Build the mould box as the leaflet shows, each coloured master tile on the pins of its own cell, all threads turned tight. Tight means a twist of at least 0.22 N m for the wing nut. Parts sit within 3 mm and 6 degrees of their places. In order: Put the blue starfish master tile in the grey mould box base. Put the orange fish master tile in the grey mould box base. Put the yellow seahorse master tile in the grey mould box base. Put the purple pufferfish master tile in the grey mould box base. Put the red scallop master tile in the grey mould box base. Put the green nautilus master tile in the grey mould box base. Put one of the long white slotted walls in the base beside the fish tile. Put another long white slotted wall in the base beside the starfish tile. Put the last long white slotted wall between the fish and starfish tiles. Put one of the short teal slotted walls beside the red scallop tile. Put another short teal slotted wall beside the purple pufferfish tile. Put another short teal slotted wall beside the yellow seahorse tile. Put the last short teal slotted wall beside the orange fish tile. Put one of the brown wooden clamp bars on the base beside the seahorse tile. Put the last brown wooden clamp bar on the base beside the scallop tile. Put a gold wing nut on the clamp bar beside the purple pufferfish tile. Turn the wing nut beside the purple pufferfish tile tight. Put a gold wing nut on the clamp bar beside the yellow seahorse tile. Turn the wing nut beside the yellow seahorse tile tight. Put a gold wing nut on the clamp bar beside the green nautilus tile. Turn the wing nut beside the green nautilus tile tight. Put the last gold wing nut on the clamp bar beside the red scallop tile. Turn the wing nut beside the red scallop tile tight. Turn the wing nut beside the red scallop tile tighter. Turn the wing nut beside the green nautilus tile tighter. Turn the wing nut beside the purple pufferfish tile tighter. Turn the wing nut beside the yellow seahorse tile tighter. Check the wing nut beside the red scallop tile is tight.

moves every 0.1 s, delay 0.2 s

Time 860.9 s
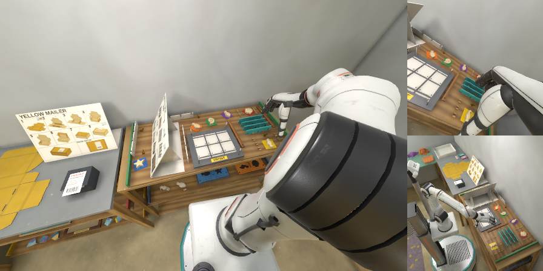C549 R586614374499600500483500599136t521485675i530648677m506649678r482650673l460647646e533527266

hold
B498504501
B493513504
B487525508
B482537511
B477546513
B474551515
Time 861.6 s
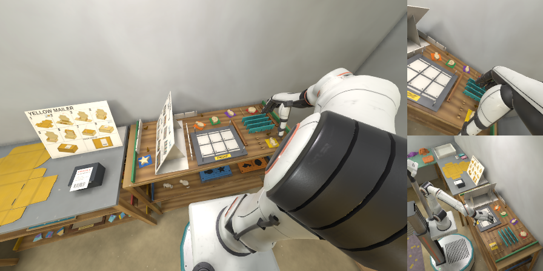C550 R586614374499600499483501599136t521485675i530648677m506649678r482650673l460647646e534527267

B473552516
B474551515
B477546514
B482536511
B487525508
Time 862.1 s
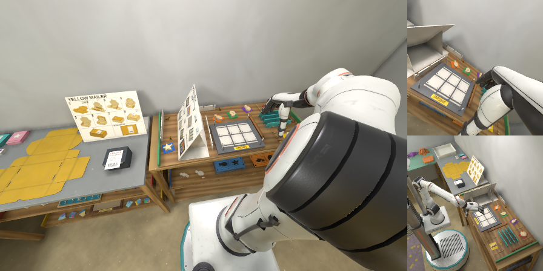C549 R586614374499600499483500599136t521485675i530648677m506649678r482650673l460647646e536527268

B493513504
hold
hold
hold
hold
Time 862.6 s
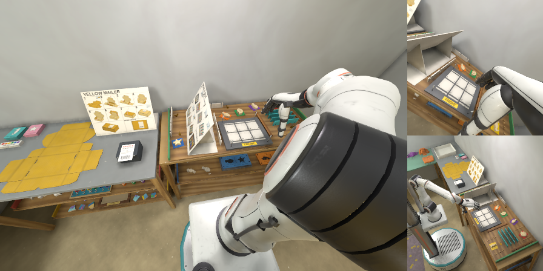C549 R586614374500600500483500599136t521484675i530648677m506649678r482650673l460647646e533527265

hold
R500499500
Re499504499
Re499508498
R499499499e498511498
Re498513498
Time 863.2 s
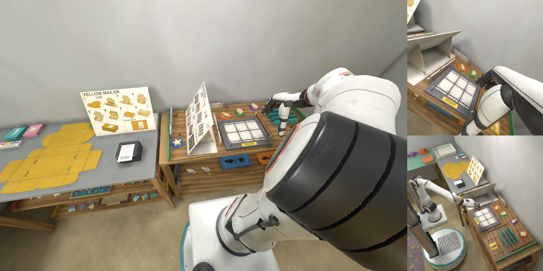C549 R586613375499600500483500599136t521484675i530648677m506649678r482650673l460647646e533527266

Re498516498
Re498519498
Re498520498
Re499520499
Re499520499
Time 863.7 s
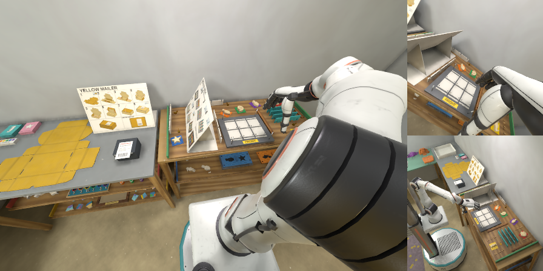C549 R586606374499600500483500599136t521484675i530648677m506649678r482650673l460647646e532528264

Re499520499
Re500519500
Re500517500
R500500500e500515500
Re500512500
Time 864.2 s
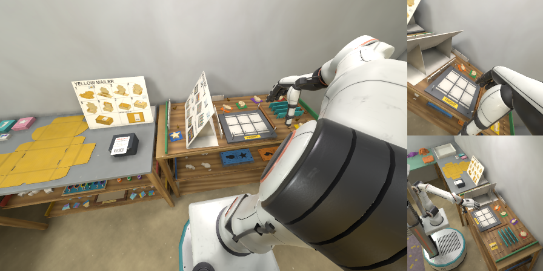C549 R586594374500600500483500599136t521484675i530648677m506649678r482650673l460647646e531527264

Re500509500
R500501500
hold
R500500499
hold
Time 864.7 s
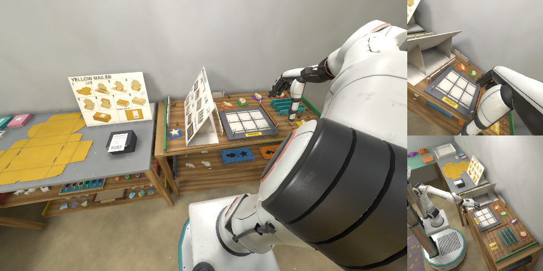C549 R586588374499600500483500599136t521484675i530648677m506649678r482650673l460647646e531527264

hold
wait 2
Ri501500500m501500500r500485502l500497502
Ri503500500m502500500r501441491l502469509
Ri503500500m503500500r502418458l509424494
Rr503434425l510416453
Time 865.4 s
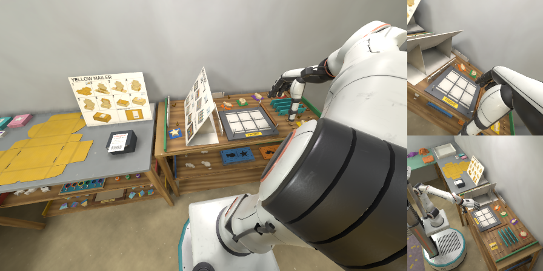C549 R586589374499600499483500599136t521485675i531648677m506649678r482637674l460643648e531527264

Rr502473443l505453435
Rr501495475l502490452
Rl500501485
Ri501498501r501500493l501500494
R498496500t500506501i501491501m500494500
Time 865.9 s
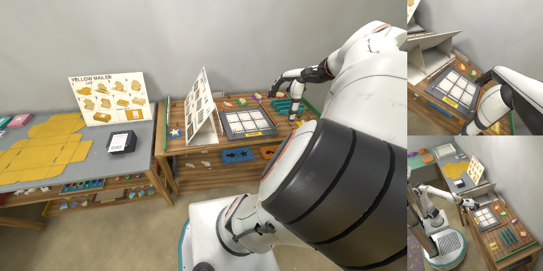C549 R586589374499600499483500599136t521484675i533648677m509649678r485557601l469555591e531527264

R494489501t500511502i500486501m500488500
R484486502500499500500t500512501i500489500m500488500
R472487504t500512500i500490500m500488500
R460491505500498500500t500510500i500489500m500488500
R449496506500497500500t500511500i500490500m500488500
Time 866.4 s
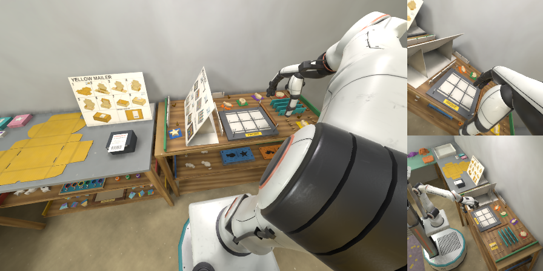C549 R583585375499600499483500598119t522495677i534634678m509638678r486557594l470555585e531527262

R444499507500497500500t500511500i500490500m500488500
R441499508501497500500t500510500i500489500m500488500
R440499507501497501500t500510500i500489500m500488500
R440499507501497501500t500509500i500489500m500488500
R440500507501497501500t500509500i500488500m500488500
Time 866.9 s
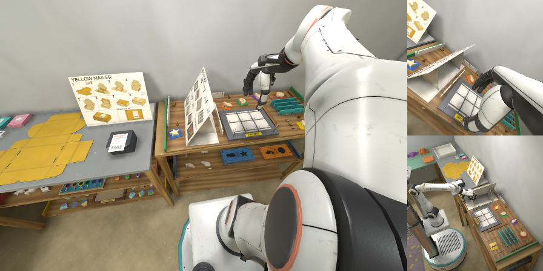C549 R553583379501600499478501597080t522514677i534615678m509616678r486557594l470555585e530528253

R439500508501497501500t500510500i500493500m500489500
R440500508500497501500t500510500i500494500m500495500
R440500508500497502500t500499500i500498500m500499500
R440500508501497502500t500508499i500492499m500494499r499501498l500500498
R440500507501497502500t500503500i500498500m500498500r499501500l500501500
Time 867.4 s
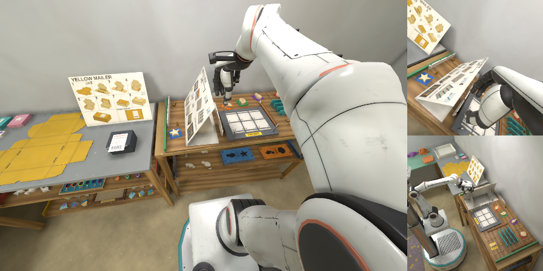C549 R520583383502600498473502596050t522529677i534601678m509600678r486557594l470555585e537529250

R440499507501497502500t500505500l500500501
R441500508501497501500
R440500508500497501500
R440501508500497502500
R444505507501497502500
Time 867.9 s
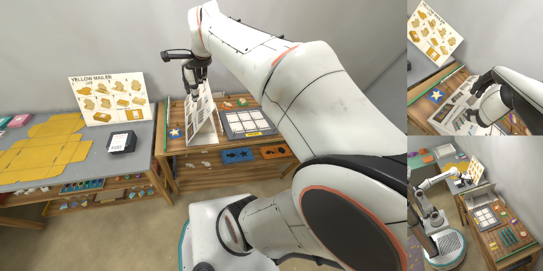C549 R487583386502600499468502595043t522533677i534598678m509598678r486557594l470555585e540527260

R450513506
R461522505500498502500
R476530504
R489534502
R497533500
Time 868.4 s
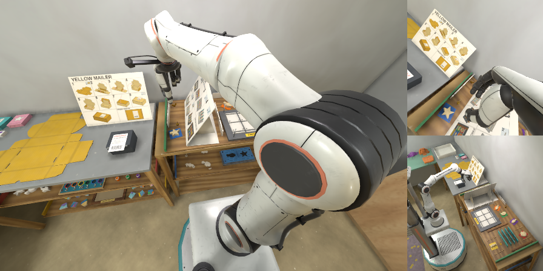C550 R460590390502600499464502593043t522534677i534598678m509598678r486557594l470555585e534527275

R501532500
R502531500
R503531500
R502531500
R502530499
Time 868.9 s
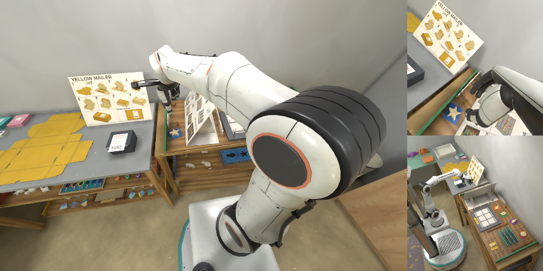C550 R458608390501600499464502593043t522534677i534598678m509598678r486557594l470555585e532527277

R502530499
R501530499
R501531500
R501530499
R502530499
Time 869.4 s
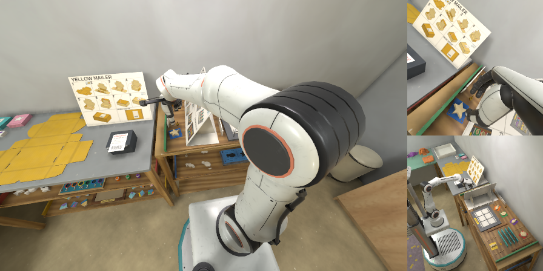C550 R458625390501600499464502593043t522534677i534598678m509598678r486557594l470555585e530527280

R501526499
R501519500
R501511499
R501504499
hold
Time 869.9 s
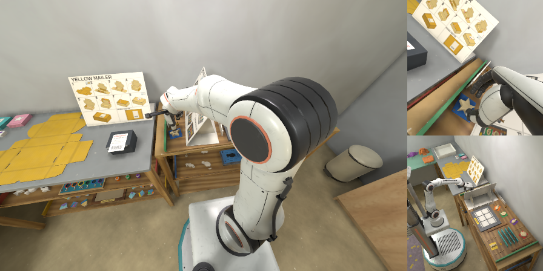C550 R458640390501600499464502593043t522534677i534598678m509598678r486557594l470555585e527528285

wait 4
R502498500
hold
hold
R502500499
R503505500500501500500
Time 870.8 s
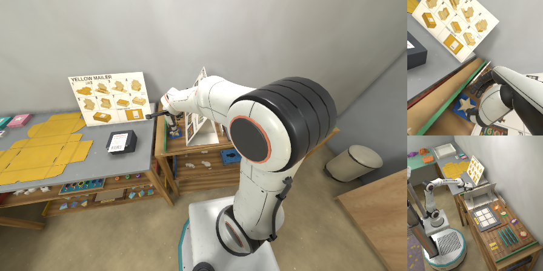C550 R458640390501600499464501593043t522534677i534598678m509598678r486557594l470555585e527528285

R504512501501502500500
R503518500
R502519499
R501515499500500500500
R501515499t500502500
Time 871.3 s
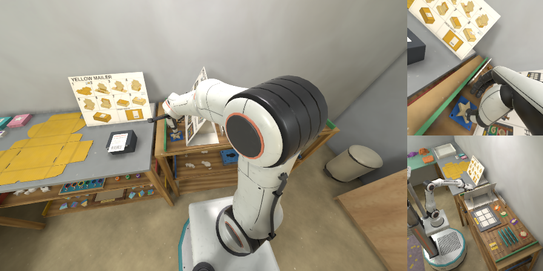C550 R459646390501600500466501594044t521533677i534598678m509598678r486557594l470555585e525529287

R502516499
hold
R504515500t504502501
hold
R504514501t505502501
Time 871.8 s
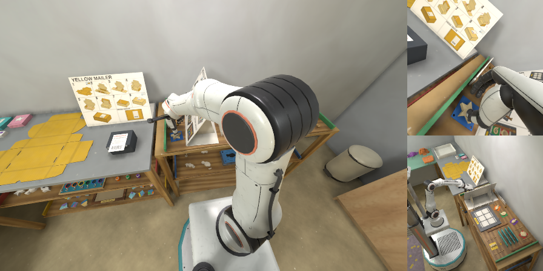C549 R458647390501600498465503594043t518534676i534598678m509598678r486557594l470555585e524529289

R505508501t506502501
R505500500
R504488500t506501501
R503477498503502501500
R506475491502503501500t499499500
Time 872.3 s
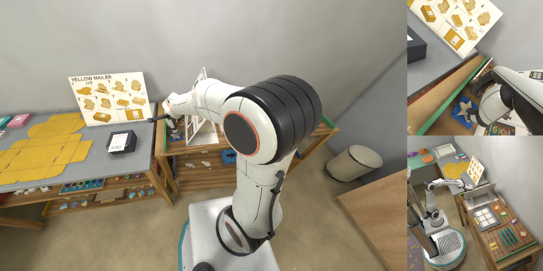C550 R459646389501600497465503594041t523536677i534598678m509598678r486557594l470555585e525529288

R508482486501504500500t497499500
R506495489
R503505493500501500500
R502507496
hold
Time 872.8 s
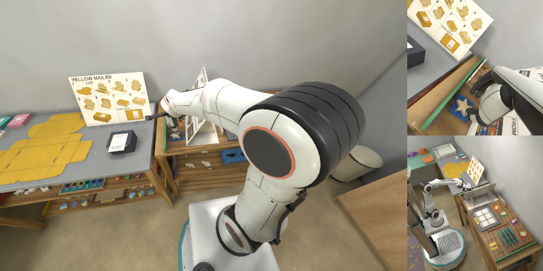C549 R462638385501600500470500595042t522535677i534598678m509598678r486557594l470555585e530527280

hold
hold
R500506500499501500500
R499514500499502500500
R499519500
R500520499
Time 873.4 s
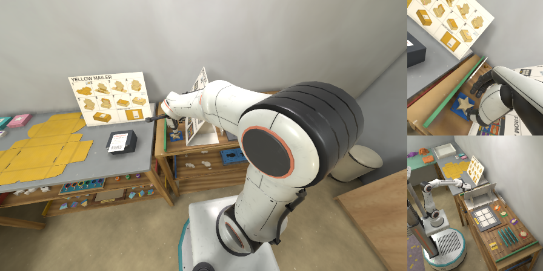C549 R462640385501600499471501596042t522535677i534598678m509598678r486557594l470555585e529527281

R501516499
R501512499
R501505500
hold
hold
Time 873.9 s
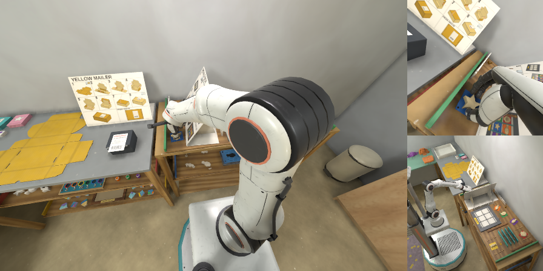C550 R461649385501600499472501596042t522535677i534598678m509598678r486557594l470555585e526528285

Rt499505500i500496500m500497500
Rt499507500i500494500m500495500
Rt500507500i500493500m500495500
Rt500506500i500493500m500495500
Rt500506499i500493499m500495500
Rt500501499i500493499m500495500
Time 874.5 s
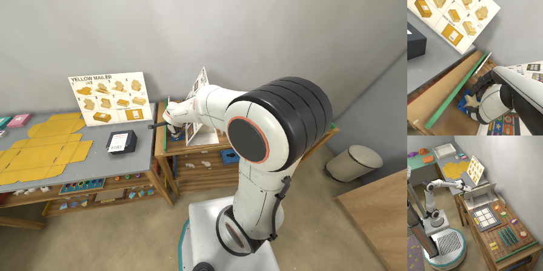C550 R461650385501600499472501596031t521541677i534592679m509594678r486557594l470555585e526528285

Ri500493499m500500499
hold
Ri499494500
Ri499494500
Rt501506499i499498499m500499500r500500499l500500499
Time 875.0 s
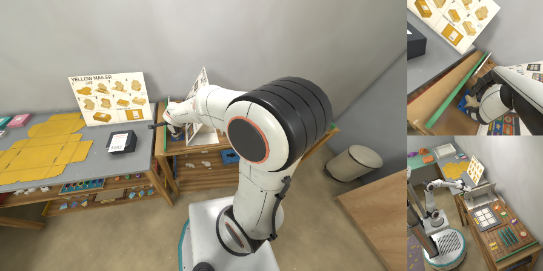C550 R461650385501600499472501596026t521540677i534585678m509591678r486557594l470555585e526528285

Rt502514497i499496498m500496499r500500496l501501497
Rt502521495i498492497m500493498l501501496
Rt502517496i498491497r500500496l501501496
Rt502512497m500496499r500500496l501501496
Ri498491497r500500496
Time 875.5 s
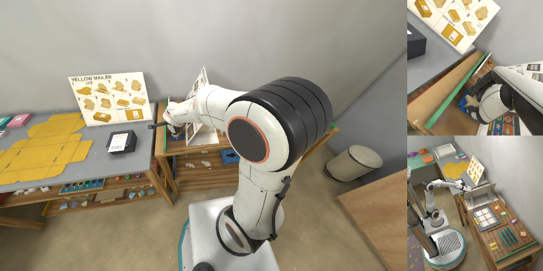C550 R461650385501600499472501596023t521543677i534585679m509590677r486557591l470556582e526528285

Rr500501496l500501497
Rm500496498r500501496l500501497
hold
R501498499r500501496l500501497
R501491499
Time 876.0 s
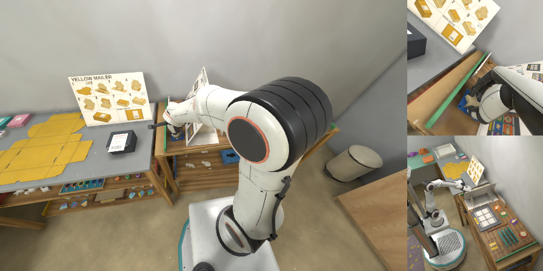C550 R461650385501600499472501596023t521543677i534584679m509590677r486558585l469558576e526528285

R500482500
R500472500t502514496r499502498l500500499
R501463500t502513497
R501453500
R501446500t502515496i498490497m500495499r500501499
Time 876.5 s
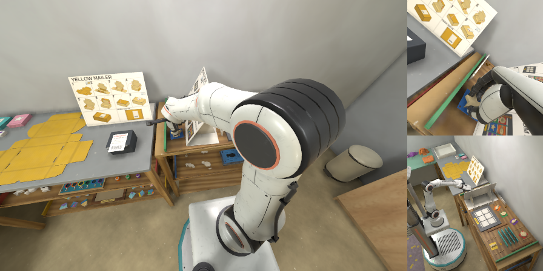C550 R461643385501600499472501596023t521543677i534584679m509590677r486559581l469559573e528528282

R500441500t502517495i498489496m500494498
R500439500t502518495
R500440500499500499500
R501438501t503518495
R502438501
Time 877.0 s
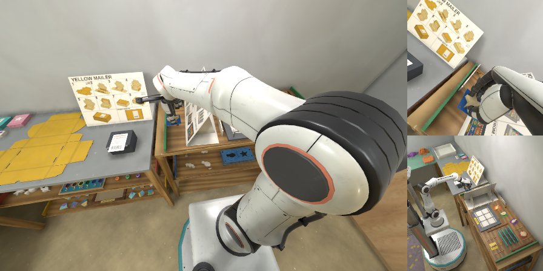C549 R461615385500600500472501596022t520543676i534584678m509590677r486561580l469559573e534527273

R507440501
R522449504
R538460507500501500500
R551477508
R558491508
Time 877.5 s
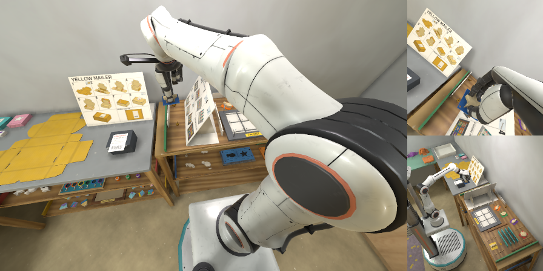C549 R465583386501600499472501596022t520544676i534584678m509590677r486561580l469559573e536526271

R561498509499501499500
R561499509
R562499510500502499500
R560500509
R560500509
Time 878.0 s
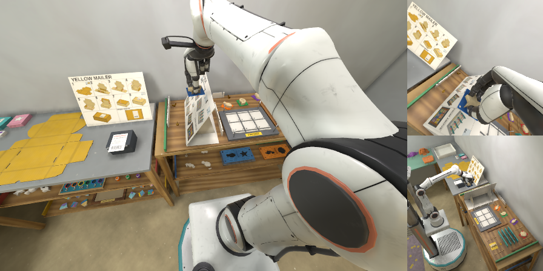C550 R495577391500600498473502596022t520544676i534584678m509590677r486561580l469559573e539527263

R561500509500501499500
R561499509
R560499509500502499500
R559500508
R559500508
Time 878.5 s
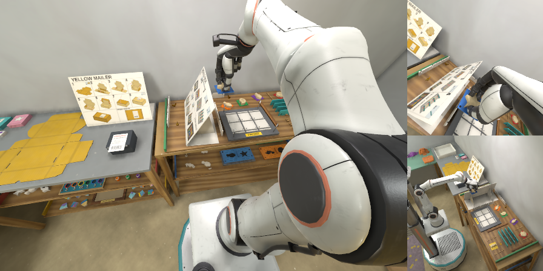C550 R525577396499600499475501597022t520544676i534584678m509590677r486561580l469559573e536527264

R559501509
R557503509500502499500
R553512508
R544523506500502499500
R529535503
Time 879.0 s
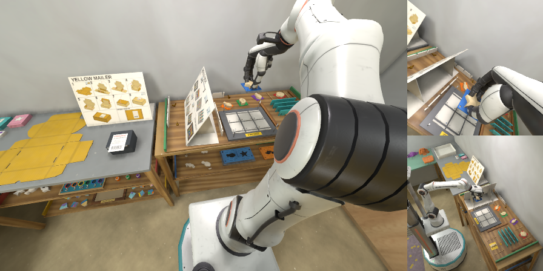C550 R560577402499600499477501597022t520544676i534584678m509590677r486561580l469559573e539527275

R513542501500502499500
R503545499
R499543499500502499500
R498543499
R499544499501502499500t504517495i498488496
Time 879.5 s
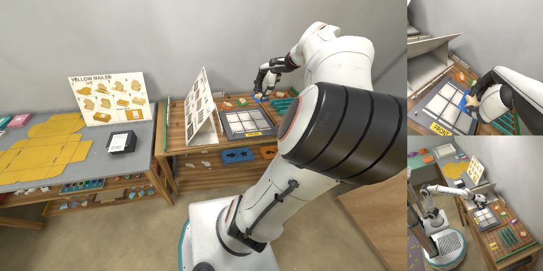C550 R574597404499600498479501598022t520544676i534584678m509590677r486561580l469559573e542527280

R499543498
R499541498500501499500
R499539499500501499500
R499534499
R499530499
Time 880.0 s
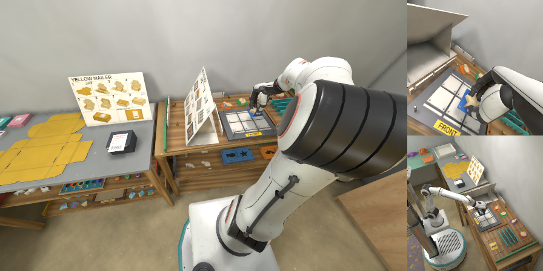C550 R574621403500600498482502598021t521544676i535584678m509589677r486561580l469559573e543528283

R499526499
R499521499
R500516499
R500508499
Rt503514496i497489496m500496498
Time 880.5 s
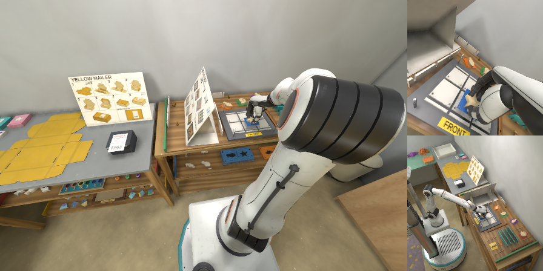C550 R574637403500600498483502598021t521544676i535584678m509589677r486561580l469559573e545529288

Rt503511497i497491497m500497499l501500499
Rm500498499
Rt503512497
hold
hold
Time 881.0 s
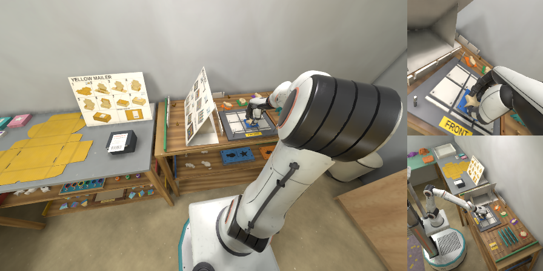C550 R574639403500600498483502598022t521543676i534584678m508589677r486561579l469559572e545529288

R499499499
hold
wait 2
R497502500501498500500
R496505499501496500500
R497506499
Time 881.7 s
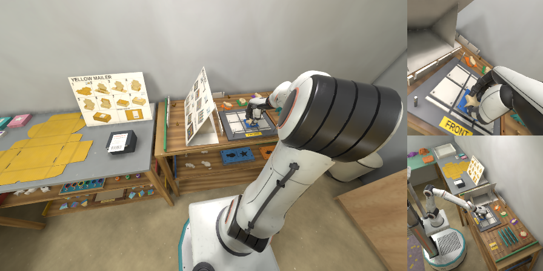C550 R574639403500600498483502598022t521543676i534584678m508589677r486561579l469559572e545529288

R499504499500499500500
R499504499
R500505499
R500505499
R500505499
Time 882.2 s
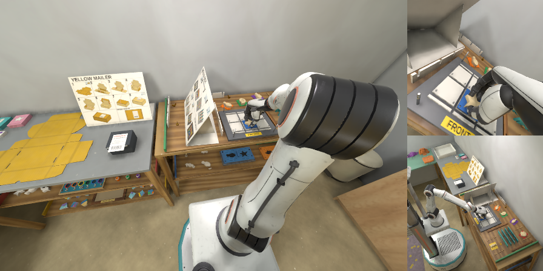C550 R573642403501600499479501598022t521543676i534584678m508589677r486561579l469559572e546529289

hold
Rt503513497i498490497
Rt503515496i498489496m500497499
Rt503517496i498488496m500496499
Rt502513497i498491497
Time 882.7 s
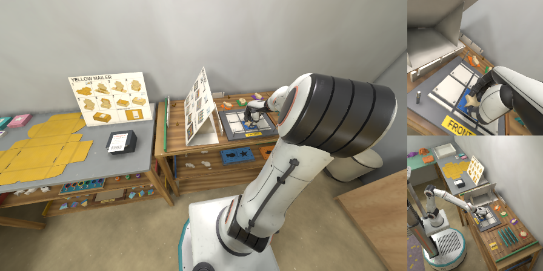C550 R573644403500600500479501598022t521543676i534584678m508589677r486561579l469559572e546529290

Rt501504499i499497499m500499500
Rt500499500i500501500m500501500
Rt500498500i500501500m500502500
Rt500498500i500502500m500502500
Rt500498500i500503500m500503500
Rt501494500i500508500m500507500r500499502l500499502
Rt501488500i500516500m501514501r500496505
Rt501484500i500520500m501514501r500498508l500499506
Rt500492500i499518499m501506500r500499506l502496506
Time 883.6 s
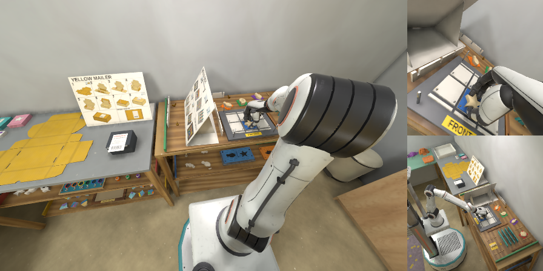C550 R573644403501600499479501598030t521540676i534588678m508594677r486560580l469559572e546529290

Rt500499500i498512499m500499500r500500503l501498507
Rt500503500i499502500r500500503l501499506
Ri500494501r500500503
Ri501493501r500500503
Ri501495500m500499500r500500503l501500501
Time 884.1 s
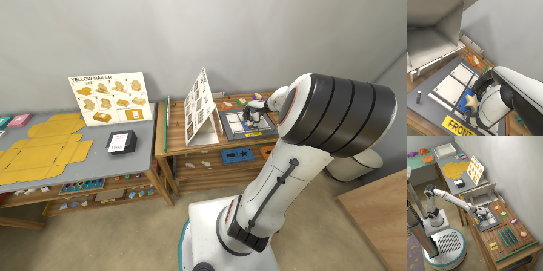C550 R573644403501600499479501598057t521528676i533610677m509604678r486558589l469555583e546529290

Rr500500503
R500499500i500499500
R499493499
R499487499
R500484499m500501500
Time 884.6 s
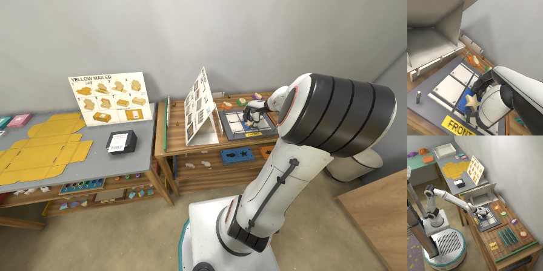C550 R573644403501600499479501598053t521529677i534604678m509603678r486557593l470555584e546529290

R500486499
R500491500
hold
hold
hold
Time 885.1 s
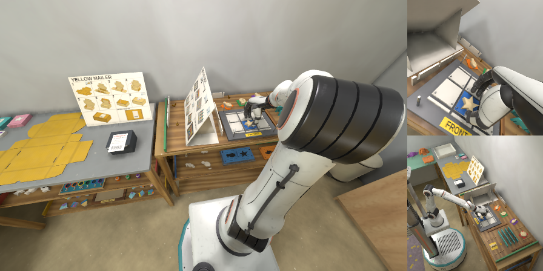C550 R573638403501600499479501598053t521529677i534604678m509604678r486558593l470555584e545529287

R498495505500503500500
R494491512500506500500t500504500i500498500m500498500r500500499
R489492523500510500500t500501500i500499500m500499500r500499500
R486495531500513500500t500504500i500498500m500498500
R483497535501515499500t500499500i500501500m500500501r500500501
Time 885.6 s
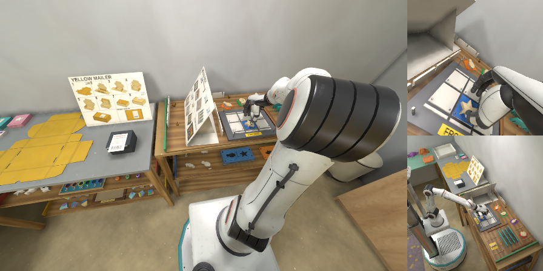C550 R571636406500600499483501599052t521530677i534603678m509603678r486557593l470555584e545529288

R483498535501515499500i500501500
R483498534501515500500m500501500
R484499534501515500500
R484499535502515499500
R483499537502515499500
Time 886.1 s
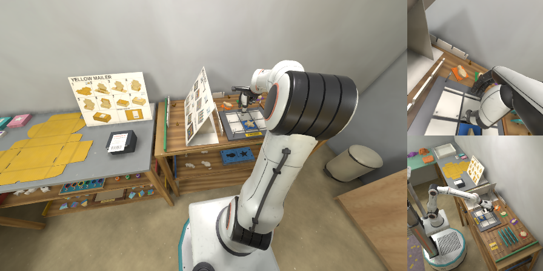C550 R562635426500600498514502599051t521530677i534603678m509603678r486557594l470555584e543531298

R481499541501517499500
R478500547501520499500
R479502544501520499500
R483505537502517499500
R489508525502511499500
